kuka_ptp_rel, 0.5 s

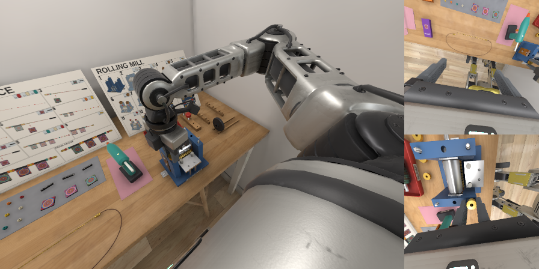R joints 97 44 -98 126 -88 85 163, 336 -133 133, 0 0 -100, -99 -17 0, 21. L joints 137 51 -102 111 -54 103 -119, 342 207 351, 0 0 -100, 0 -100 0, 110. Torso joints 388. Base. Head -40 46. Camera 102 -52 463, 53 -45 -72, -64 -77 0

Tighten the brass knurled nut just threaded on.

R: PTP_REL {A1 0.72, A2 -0.06, A3 -0.25, A4 -0.04, A5 0.64, A6 -0.07, A7 -34.31}
R: GRIP(36.1)
L: PTP_REL {A1 0.19, A2 -0.17, A3 0.12, A4 -0.38, A5 0.22, A6 0.30, A7 -0.08}
SET_torso({t1 -2.5})
